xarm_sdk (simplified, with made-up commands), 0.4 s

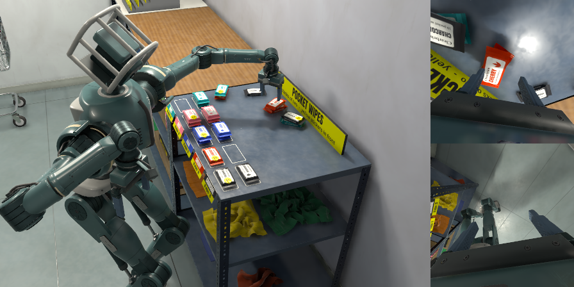R 278 -332 250, -1 0 -100, -9 -100 0, 110. L 419 674 73, 4 14 -99, -97 24 -1, 74. Base. Camera 788 -1075 1065, -28 76 -58, 94 35 1
right.set_servo_cartesian([278.3, -332.5, 249.6, -180.0, 0.4, -5.4])
right.set_gripper_position(850)
left.set_servo_cartesian([418.9, 673.9, 72.7, -179.4, 8.3, -103.5])
left.set_gripper_position(568)
base.move(0.0, 0.0, 0.0)

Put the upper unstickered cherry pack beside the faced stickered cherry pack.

right.set_servo_cartesian([278.4, -332.8, 249.5, -180.1, 0.4, -5.3])
left.set_servo_cartesian([418.9, 673.7, 72.9, -179.2, 8.3, -103.4])
base.move(-22.0, 36.5, -3.8)
